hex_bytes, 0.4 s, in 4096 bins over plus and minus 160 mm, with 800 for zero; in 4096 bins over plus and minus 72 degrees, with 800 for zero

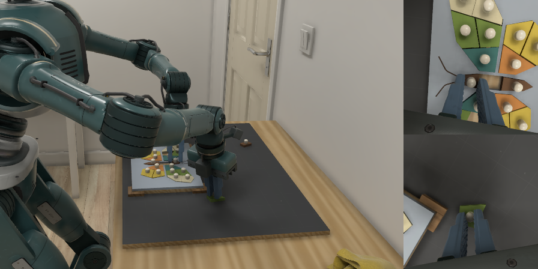R 51 537 961, 12 98 19, 81 1 -58, 11. L -55 527 1136, 1 98 -20, -100 0 -6, 18. Base. Camera 571, 1 37 93, 100 -4 0

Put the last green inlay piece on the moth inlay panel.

85F7F7676800800800FEE7E27916FC8137FF79AD64800800800
